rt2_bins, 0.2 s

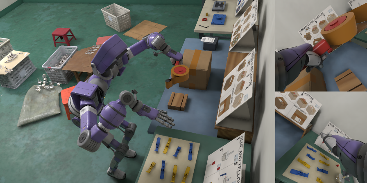R 514 -253 312, 14 0 -99, 99 -1 14, 30, tips 55 104 74, 27 143 97, 4 153 102, -17 145 98. L 523 227 312, 14 0 -99, -99 2 -14, 0, tips 47 -73 96, 19 -34 104, 6 -33 71, -9 -28 72. Base. Camera 857 -1025 1326, -35 65 -67, 93 35 -14

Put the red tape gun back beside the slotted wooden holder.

0 128 128 128 128 128 128 176 128 128 128 128 128 128 128 128 128 128 128 128 128 128 128 128 128 128 255 128 128 128 128 128 128 128 128 128 128 128 128 128 102 128
